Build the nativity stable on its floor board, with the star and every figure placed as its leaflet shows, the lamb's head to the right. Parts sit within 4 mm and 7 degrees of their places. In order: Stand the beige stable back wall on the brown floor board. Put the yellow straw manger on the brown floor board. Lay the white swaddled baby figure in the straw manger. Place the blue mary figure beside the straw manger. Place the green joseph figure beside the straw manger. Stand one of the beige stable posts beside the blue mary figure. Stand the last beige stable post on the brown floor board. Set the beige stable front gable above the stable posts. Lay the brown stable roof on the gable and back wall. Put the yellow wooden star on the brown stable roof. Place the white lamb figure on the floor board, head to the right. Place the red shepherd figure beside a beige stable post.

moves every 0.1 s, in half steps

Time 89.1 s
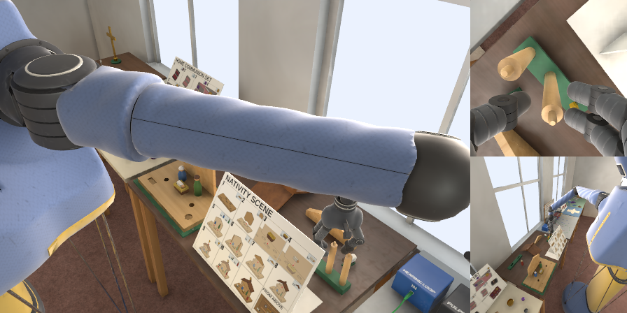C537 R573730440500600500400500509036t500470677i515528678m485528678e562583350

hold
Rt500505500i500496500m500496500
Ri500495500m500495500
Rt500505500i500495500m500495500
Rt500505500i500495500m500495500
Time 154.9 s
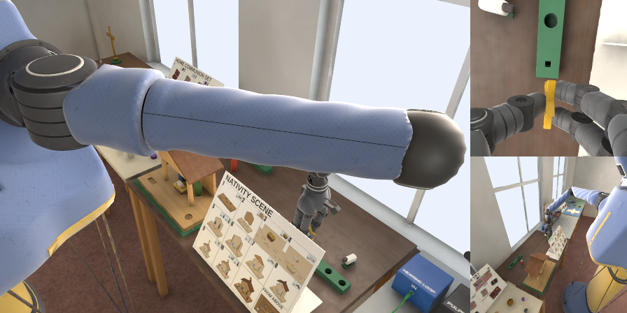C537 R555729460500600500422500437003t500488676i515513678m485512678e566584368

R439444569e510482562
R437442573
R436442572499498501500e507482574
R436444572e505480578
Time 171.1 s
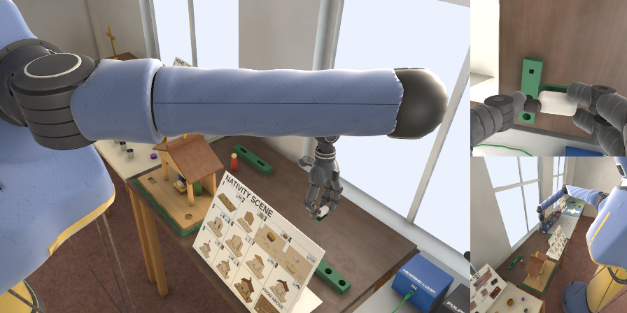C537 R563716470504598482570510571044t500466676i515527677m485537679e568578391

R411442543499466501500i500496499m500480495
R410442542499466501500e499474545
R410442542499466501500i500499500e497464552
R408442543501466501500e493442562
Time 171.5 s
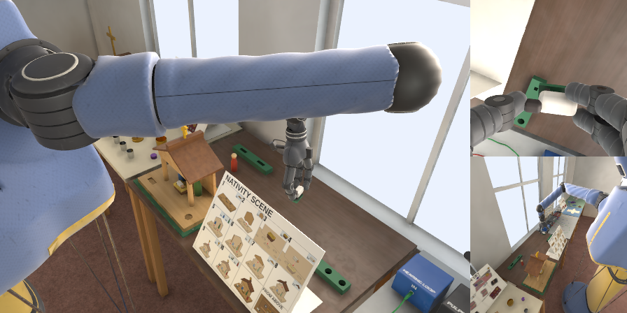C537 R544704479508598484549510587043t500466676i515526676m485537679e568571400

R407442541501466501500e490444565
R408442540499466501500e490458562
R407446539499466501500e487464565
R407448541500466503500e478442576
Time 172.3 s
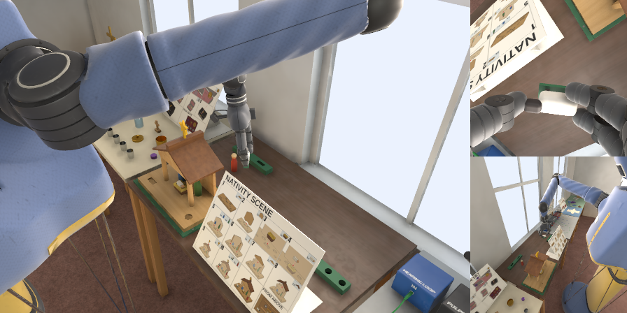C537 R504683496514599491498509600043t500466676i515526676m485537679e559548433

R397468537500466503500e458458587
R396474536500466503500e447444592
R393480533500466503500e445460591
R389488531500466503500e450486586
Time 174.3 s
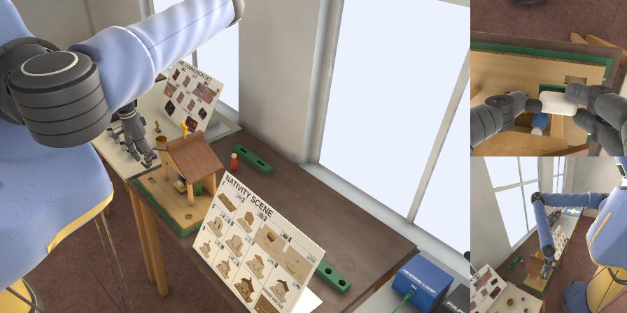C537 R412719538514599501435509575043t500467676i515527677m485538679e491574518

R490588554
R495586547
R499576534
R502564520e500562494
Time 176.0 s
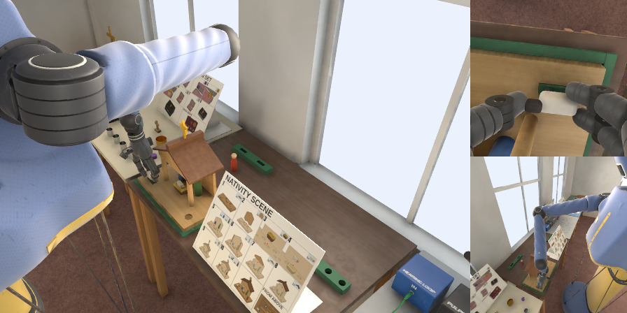C537 R412747548513599502435507576043t500467676i515527677m485538679e488602517

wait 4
R499500499
hold
R499498499
hold
hold
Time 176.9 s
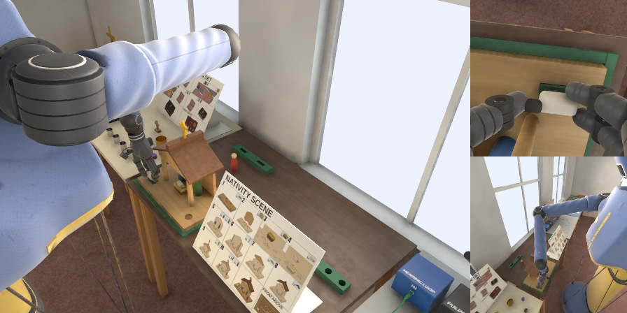C537 R412747548513599502435507576043t500467676i515527677m485538679e488602517

R499500499
R500504500499500501500
R500506500
R499504499
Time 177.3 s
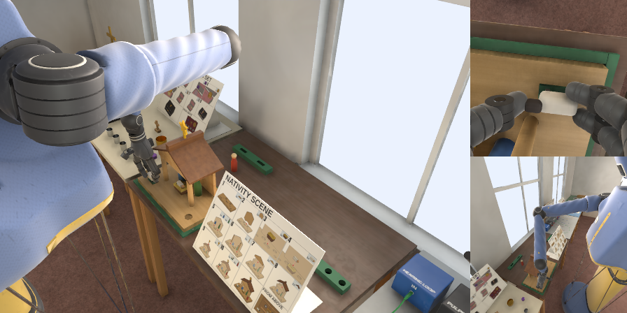C537 R413748548512599501435507575043t500467676i515527677m485538679e488603516

R497502497
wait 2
Rt500512497i500502501m500482495
R497500500t500511497i500504500m500484495
Rt500505499i500502500m500492498
Rt500501500i500499500m500499500
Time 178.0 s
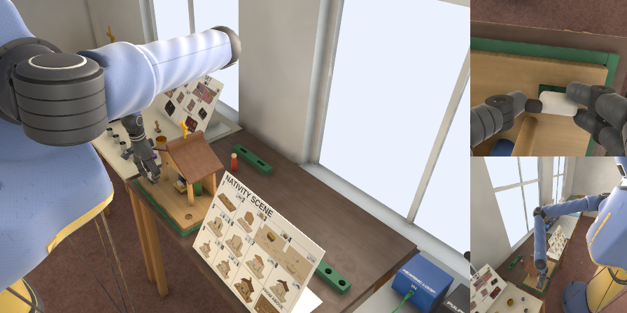C537 R413748548512599501435507576044t500466676i515527677m485539678e488603516

Rt500498500i500501500m500501500
Rt500497500i500503501m500502501
Rt500496500i500505500m500503500
R499498499t500493500i500513501m500506500
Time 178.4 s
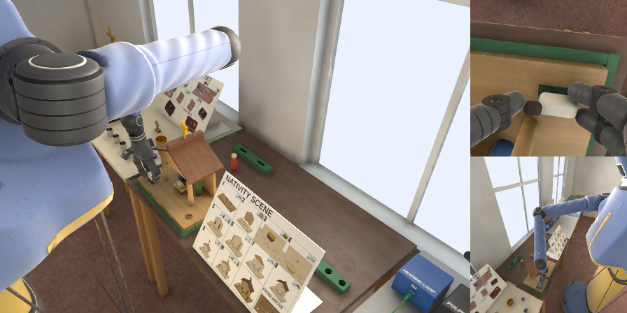C537 R413748548512599501435507575051t500463676i515530677m485541679e488603516

Ri500512500m500505499
Rm500501499
Ri500504500m500497499
Rm500497500
hold
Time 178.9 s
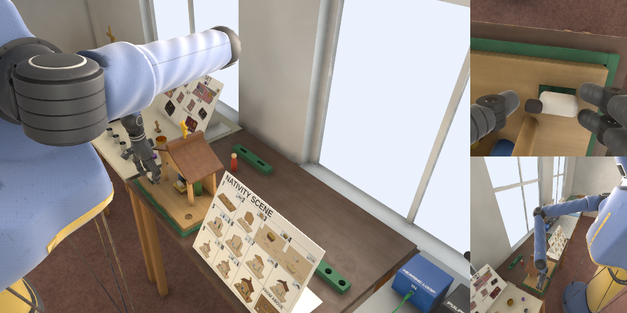C537 R413748548512599501435507576062t500458676i515541678m485542678e488603516

hold
R496480498
R493460498
R492434497501500499500t500504500i500498500m500497500e507456504
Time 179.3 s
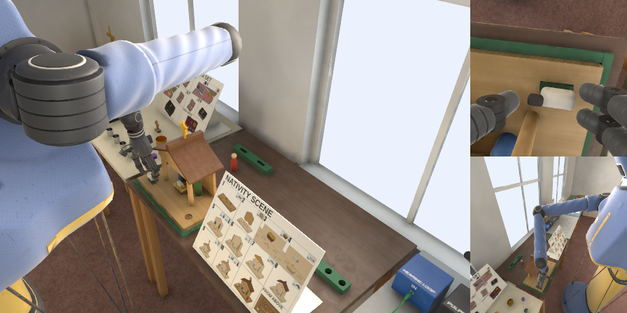C537 R412743548512599502435507576061t500458676i515541678m485542678e489601517

R489414497504502499500t500502500e504440507
R486400494504502499500t500505499i500496500m500496499e506430506
R486394494503500497500t500501500i500498500m500498500
R490394496503500497500t500505500i500497500m500497500
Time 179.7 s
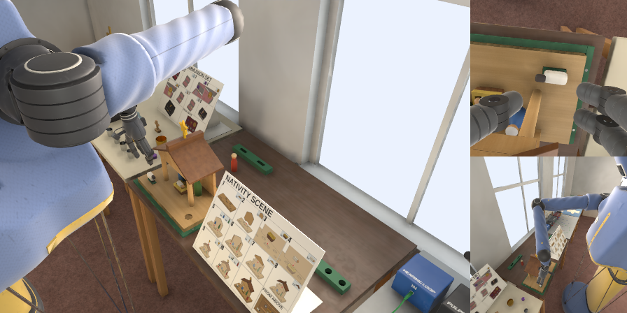C537 R410721547513599506435504576054t500461676i515538678m485538678e490586518

R494396500504502499500t500500501i500499501m500499501
R505402509t500504500i500497500m500497500e514432492
R518410522501502499500t500499500i500501500m500499500e517430489
R534422536503500497500i500499500
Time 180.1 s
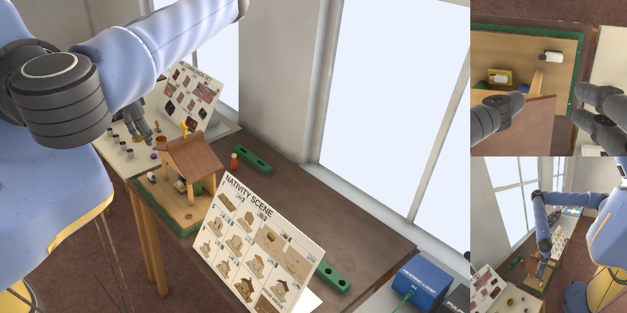C537 R413700551514599508436502577051t500464676i515537678m485536678e493571516

R550432549503500497500t500500501e527440479
R561450555503502497500t500504500i500497500m500497500e519424479
R572458561504502499500t500502500e523430475
R581470559504500499500t500505499i500496499m500495499e536462471
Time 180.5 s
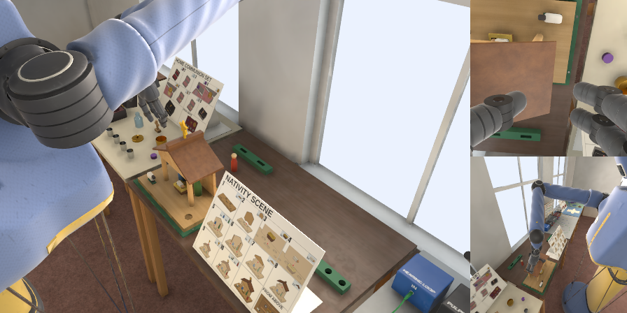C537 R425691562515598511437502577047t500465677i515535678m485535678e498555512

R588482549504500499500t500500501i500498500m500499500e550488466
R595496539504502499500t500499500e552496465
R597506529504502499500t500498500
R597514524
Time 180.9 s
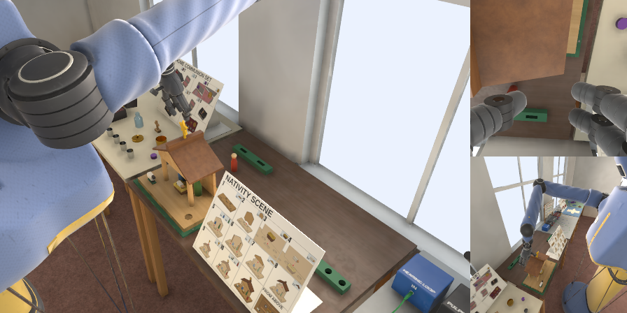C537 R449691572516598513437500578046t500465676i515533678m485533678e509553504

R599522514
R596530508e550520463
R593536505e546520464
R589544501e543530467
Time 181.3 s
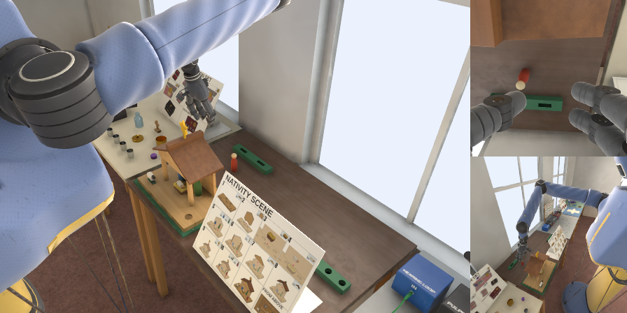C537 R470698574516598513437500578046t500465676i515533678m485533678e520557496

R585554497e540540470
R577564493e538544470
R565574488e530554477
R551580487e523560484
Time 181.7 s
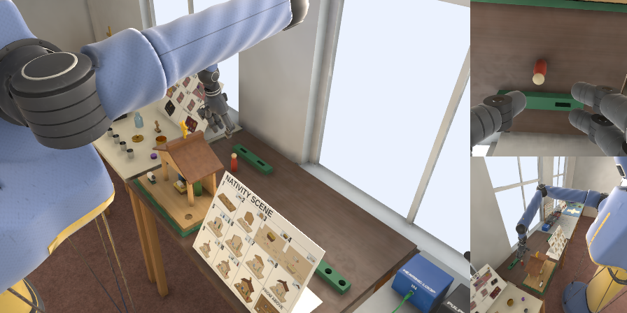C537 R485712573516598513437500578046t500465676i515533678m485533678e528566490

R538582488e514556489
R523574492
R511560495
R503540497e516570482
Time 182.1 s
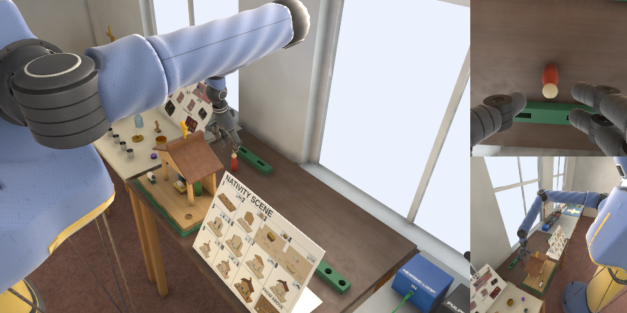C537 R492729571516598513437500578046t500465676i515533678m485533678e529577489

R499526499e513556485
R499514496e504528493
Re499506501
hold
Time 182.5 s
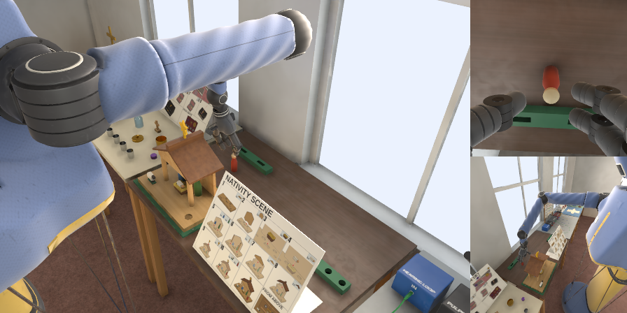C537 R492732571516598513437500578046t500465676i515533678m485533678e531584487

hold
hold
hold
R500512503500498500500
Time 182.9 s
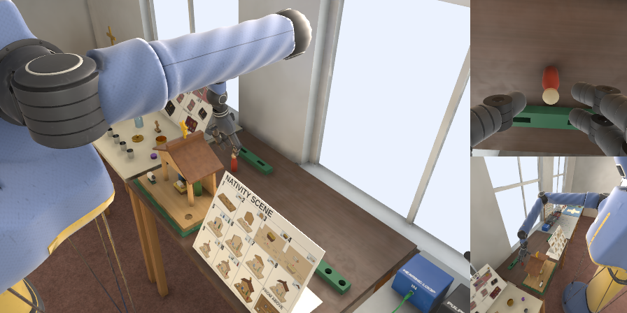C537 R492732571516598513437500578046t500465676i515533678m485533678e531584487

R504526507
R507542507
R508548509
R507552507
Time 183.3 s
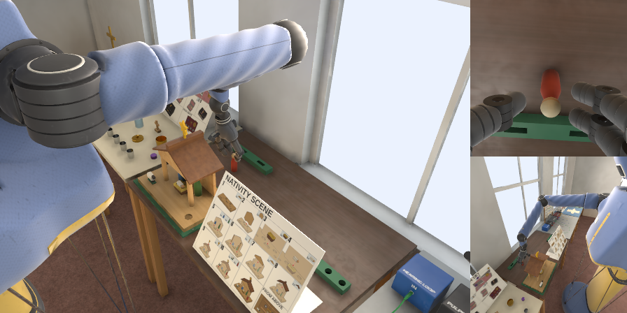C537 R494742573516598513437500577046t500465676i515533678m485533678e529591489

R507548507e487540507
R504540504e489532505
R503528506e490522507
R501522501
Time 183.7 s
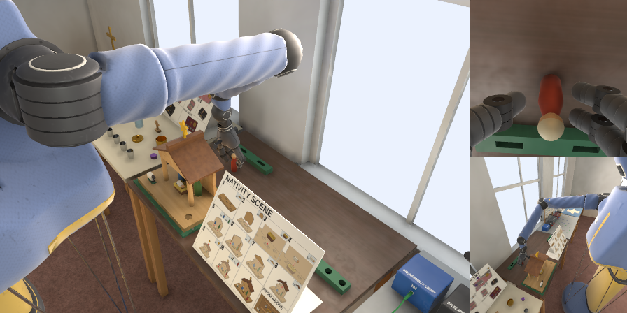C537 R495750574516598513437500577046t500465676i515533678m485533678e527597490

R501514501
R499506501
hold
hold
Rt500504500i500496500m500496500
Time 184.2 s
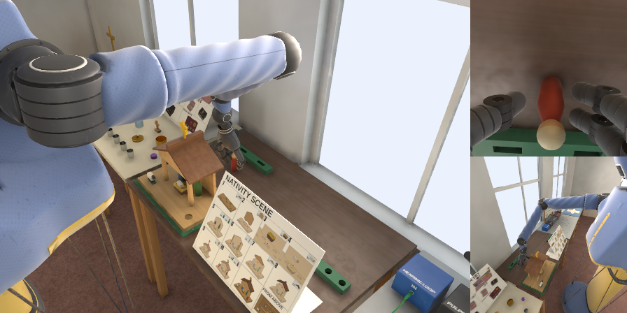C537 R496753574516598513437500577046t500465676i515533678m485533678e526599490

Ri500495500m500495500
Rt500504500
Rt500504500i500495500m500495500
Rt500504500i500495500m500495500
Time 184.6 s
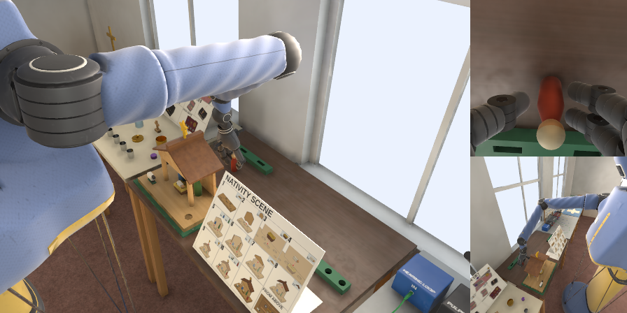C537 R496753574516598513437500577036t500469676i515528678m485528678e526598490

Rt500504500m500495500
Rt500504500i500495500m500495500
Rt500504500i500495500m500495500
Rt500504500m500495500
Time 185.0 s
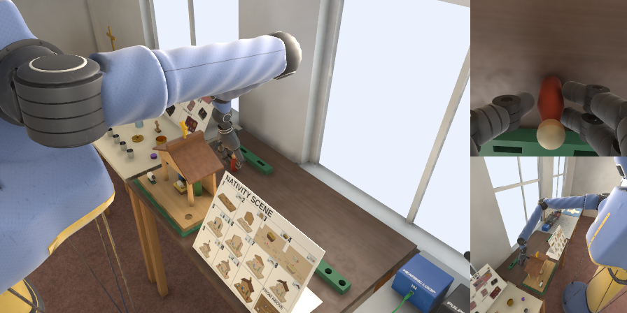C537 R496753574516598513437500577026t500474676i515522678m485522678e526598490

Rt500504500i500495500m500495500
Rt500504500i500495500m500495500
Rt500499500m500500499
Rt500502499i500499499m500498499
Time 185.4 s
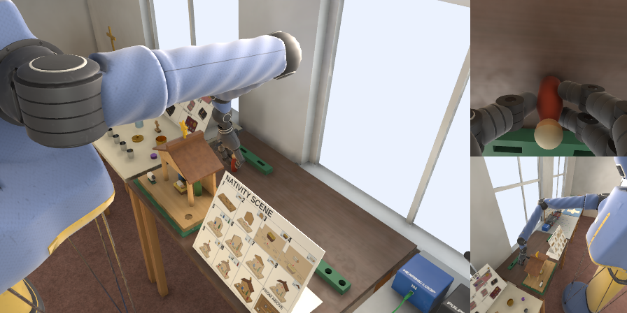C537 R496753574516598513437500577020t500477677i515518678m485519678e526598490

Rt500508497i500496498m500494498
Rt500513495i500493497m500491497
Rt500510497i500494498m500493498
R497496500m500493498
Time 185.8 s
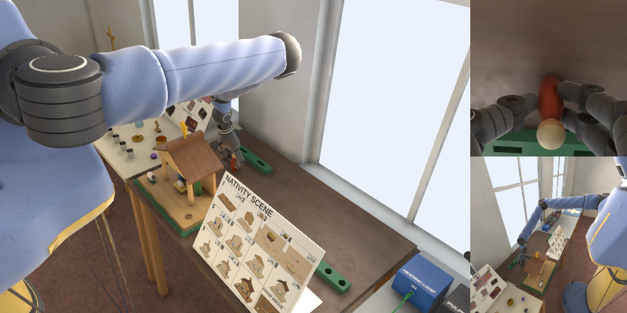C537 R496753574516598513437500577018t500479676i515518678m485519678e526599490

R497484500i500493498
R497474500m500492497
R499472499t500509497
R497476497i500493497
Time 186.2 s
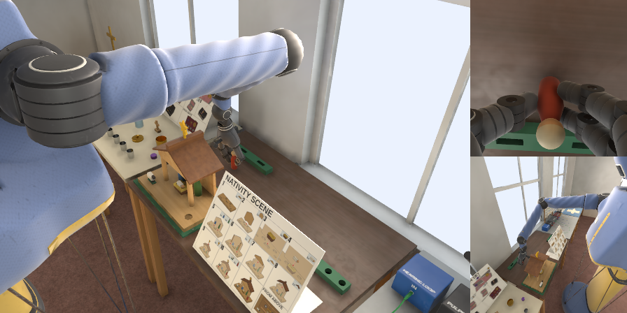C537 R496749574516598513437500577017t500478676i515518678m485518678e528596489

hold
R497494500i500492497
Rt500510496m500492497
hold
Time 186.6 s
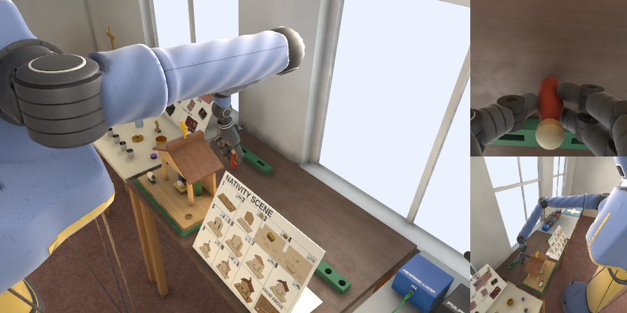C537 R496747574516598513437500577017t500478676i515518677m485518678e528595489

R499494499t500511496m500491497
R497478497
R494458497i500491497
R493432496t500511496e509454497
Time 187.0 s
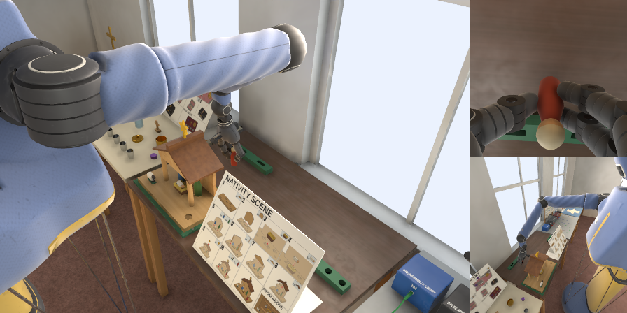C537 R495743574516598513437500577017t500479676i515518677m485518678e529592488

R489410491500498500500m500490497e513438490
R485396487t500512496e517434486
R482394484499498501500e516434485
R481396480497498500500e513438485
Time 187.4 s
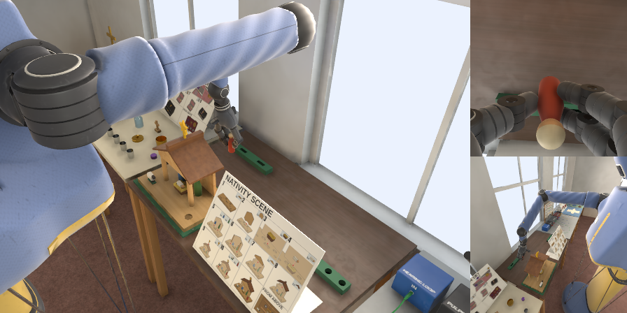C537 R493725572516598514436499577017t500479676i515518677m485518678e533578485

R481388483497498500500e510430485
R475396477497498500500e507434485
R475396474497498500500e508436482
R471396472499498501500e506436480
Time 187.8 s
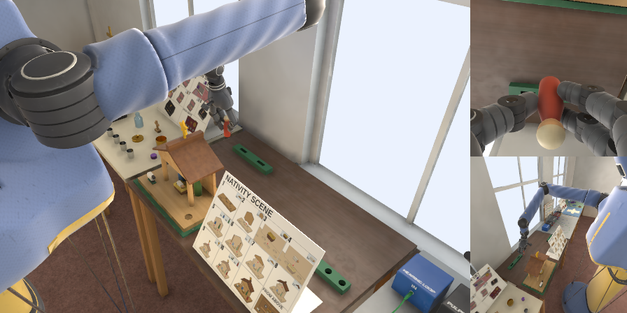C537 R489699566516598514434500575017t500479676i515518678m485518678e536562481

R465400467499498501500e503436480
R459406459497498500500e502442482
R452410455497498500500e499442482
R442420450497498500500e498450486
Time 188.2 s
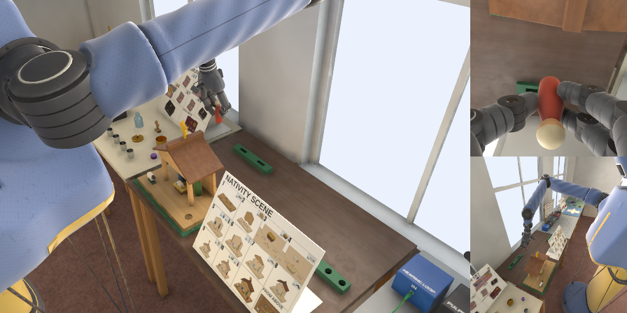C537 R481679558515598515433499574017t500479676i515518678m485518678e536547476

R436430442497498500500e495454489
R429442437497498500500e492458494
R425456433497498500500e489468500
R421470431497498500500e476454509
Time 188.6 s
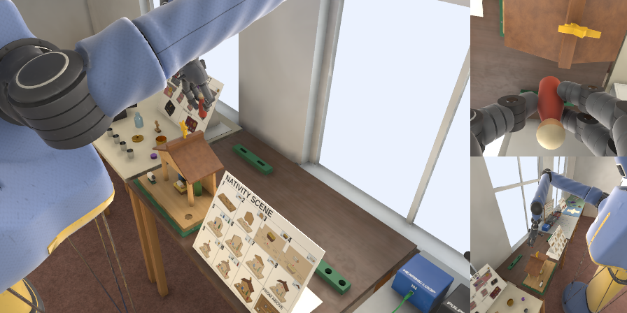C537 R468666545515598515432499573017t500479676i515518678m485518678e534537474

R421488426496498501500e464446517
R424512423496498501500e470474523
R428534425e479512531
R441556429499498501500e483540538
